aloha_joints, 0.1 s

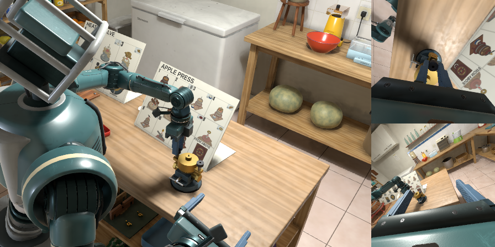R joints -10 29 63 138 -78 82 -7, 328 -343 357, 81 56 -18, 50 -82 -28, 110. L joints 69 41 -74 102 75 -95 7, 455 170 127, 0 0 -100, 79 62 0, 23. Torso joints 405. Base. Camera 3 -795 949, 37 75 -55, 92 -39 8
[1.204, 0.707, -1.300, 1.780, 1.308, -1.653, 0.117, 0.21, -0.181, 0.508, 1.091, 2.412, -1.356, 1.429, -0.122, 1.00, 0.405, 0.000, 0.000, 0.000]

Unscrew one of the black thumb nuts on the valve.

[1.173, 0.694, -1.255, 1.774, 1.289, -1.688, 0.571, 0.00, -0.182, 0.506, 1.091, 2.412, -1.356, 1.429, -0.123, 1.00, 0.405, 0.000, 0.000, 0.000]
